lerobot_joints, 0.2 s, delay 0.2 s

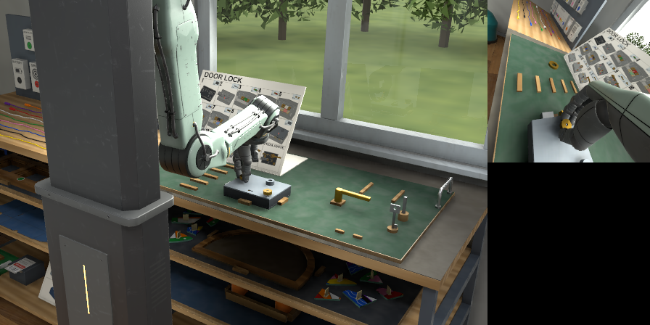R joints -1 1 97 27 -72 -48, 540 116 64, 0 1 -100, 68 74 1, 15, tips 20 34 148, 31 68 150, 8 69 149, -13 48 75. Torso joints 824. Base. Camera -800 -758 735, 78 51 -37, 55 -83 1
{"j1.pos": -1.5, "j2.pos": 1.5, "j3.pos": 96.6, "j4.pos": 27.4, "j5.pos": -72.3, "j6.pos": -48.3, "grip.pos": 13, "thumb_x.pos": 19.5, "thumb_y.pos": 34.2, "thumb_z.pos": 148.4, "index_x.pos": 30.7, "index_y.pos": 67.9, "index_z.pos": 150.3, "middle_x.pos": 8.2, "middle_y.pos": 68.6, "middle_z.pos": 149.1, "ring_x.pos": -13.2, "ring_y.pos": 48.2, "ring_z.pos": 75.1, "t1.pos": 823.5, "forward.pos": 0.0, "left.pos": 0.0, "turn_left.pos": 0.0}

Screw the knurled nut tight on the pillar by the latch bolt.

{"j1.pos": -3.9, "j2.pos": -1.5, "j3.pos": 100.0, "j4.pos": 19.7, "j5.pos": -66.7, "j6.pos": -33.4, "grip.pos": 0, "thumb_x.pos": 22.0, "thumb_y.pos": 55.9, "thumb_z.pos": 141.3, "index_x.pos": 27.7, "index_y.pos": 53.9, "index_z.pos": 144.5, "middle_x.pos": 7.3, "middle_y.pos": 58.1, "middle_z.pos": 144.5, "ring_x.pos": -13.2, "ring_y.pos": 49.3, "ring_z.pos": 70.0, "t1.pos": 823.5, "forward.pos": 0.0, "left.pos": 0.0, "turn_left.pos": 0.0}
